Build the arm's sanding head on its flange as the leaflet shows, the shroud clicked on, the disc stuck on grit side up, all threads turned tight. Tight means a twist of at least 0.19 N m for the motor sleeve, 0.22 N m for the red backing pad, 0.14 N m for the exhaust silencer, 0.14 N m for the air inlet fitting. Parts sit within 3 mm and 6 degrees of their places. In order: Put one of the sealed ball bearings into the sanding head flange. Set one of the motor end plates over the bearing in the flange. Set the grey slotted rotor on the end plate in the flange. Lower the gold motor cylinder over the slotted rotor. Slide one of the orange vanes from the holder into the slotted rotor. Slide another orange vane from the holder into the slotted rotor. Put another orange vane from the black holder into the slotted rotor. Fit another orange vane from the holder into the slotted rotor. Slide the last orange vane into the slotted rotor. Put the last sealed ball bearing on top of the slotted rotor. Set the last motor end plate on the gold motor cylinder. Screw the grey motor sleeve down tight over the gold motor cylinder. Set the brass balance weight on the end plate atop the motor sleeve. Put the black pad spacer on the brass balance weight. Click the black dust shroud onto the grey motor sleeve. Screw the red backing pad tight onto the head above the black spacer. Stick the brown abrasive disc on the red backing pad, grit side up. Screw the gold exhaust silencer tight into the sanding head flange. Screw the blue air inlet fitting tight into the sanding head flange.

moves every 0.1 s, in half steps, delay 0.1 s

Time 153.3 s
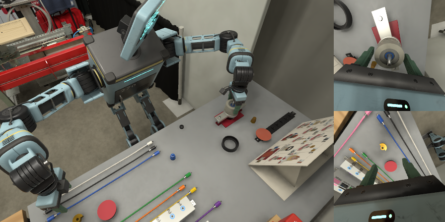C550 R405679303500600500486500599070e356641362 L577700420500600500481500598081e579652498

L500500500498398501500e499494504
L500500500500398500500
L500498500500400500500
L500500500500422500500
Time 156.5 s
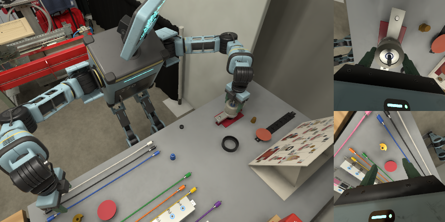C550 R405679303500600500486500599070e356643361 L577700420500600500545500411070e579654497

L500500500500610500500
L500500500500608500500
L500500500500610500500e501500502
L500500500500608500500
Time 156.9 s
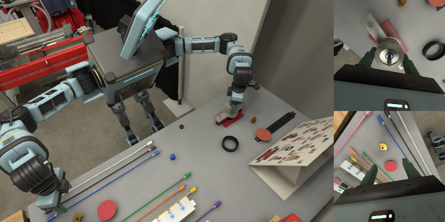C550 R405679303500600500486500599070e356642361 L577700420500600500464500407070e579654497

L500500500500610500500
L500500500500610500500e501502502
L500500500500610500500
L500500500500584500500
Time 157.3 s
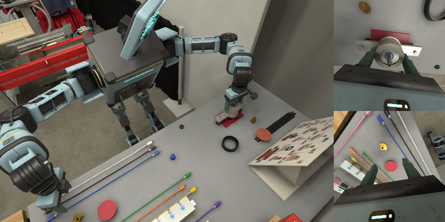C550 R405679303500600500486500599070e357643361 L577700420500600500407500464070e579655497

L500500500500540500500
hold
hold
L500500500500500500511
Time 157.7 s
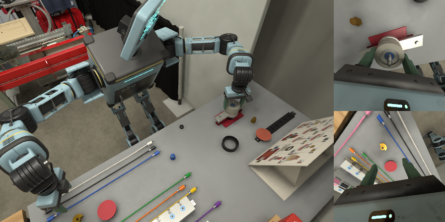C550 R405679303500600500486500599070e357643361 L577700420500600500400500492070e579655497

hold
hold
hold
L500500500500494500500
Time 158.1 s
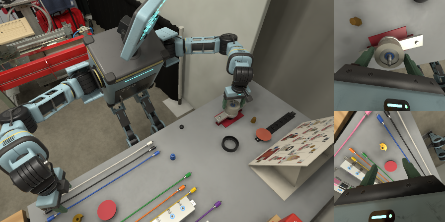C550 R405679303500600500486500599070e357643361 L577700420500600500400500492081e579655497

L500500500500460500500e500494500
L500500500500424500500
L500500500500410500500
L500500500500408500500e500496500
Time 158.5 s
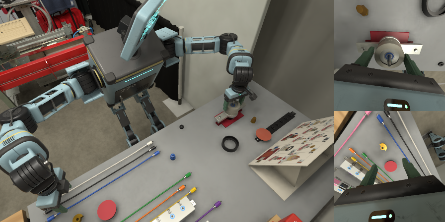C550 R405679303500600500486500599070e357643361 L577700420500600500411500455081e579655497

L500500500500406500500
L500500500500406500500
L500502500500406500500e500496500
L500500500500406500500
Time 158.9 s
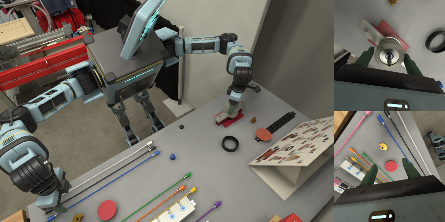C550 R405679303500600500486500599070e357643361 L577700420500600500463500407081e579655497

L500500500500408500500
L500500500500414500500
L500500500500446500500
hold
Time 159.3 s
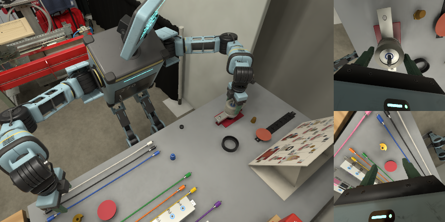C550 R405679303500600500486500599070e356642361 L577700420500600500522500403081e579654497

hold
L500500500500500500494
Le501492502
L500500500500500500494
